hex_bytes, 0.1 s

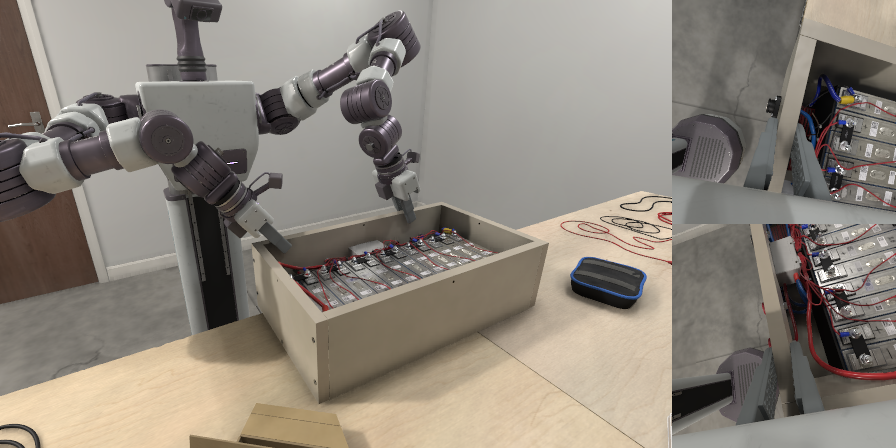R -104 322 669, 54 79 30, 48 0 -88, 18. L 172 325 822, 35 91 20, 48 0 -88, 18. Camera 443, 0 38 93, 100 1 0

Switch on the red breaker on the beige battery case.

81982980D800800800FFF81D829802800800800FEA
